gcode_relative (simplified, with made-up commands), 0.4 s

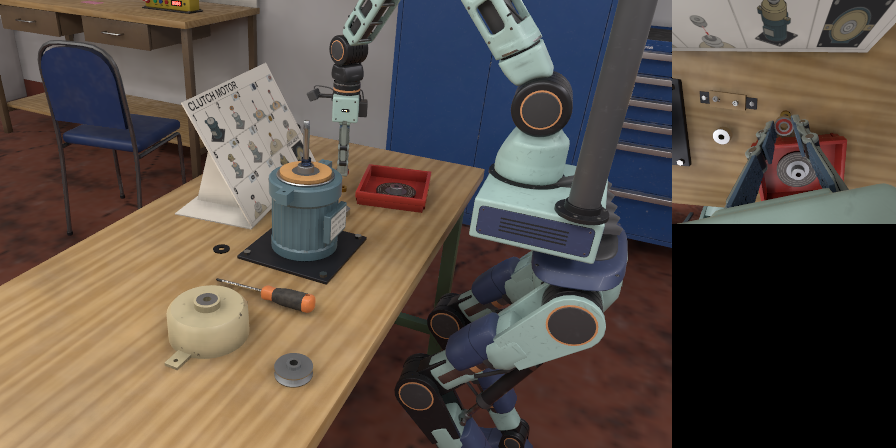R 470 -97 72, 0 0 -100, 37 -93 0, 29. Base. Camera -41 1136 606, 35 -82 -46, -91 -41 4

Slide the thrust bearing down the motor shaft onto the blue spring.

G91 G1 X-6.4 Y45.6 Z75.4 A0.0 B0.0 C0.0 S0.2
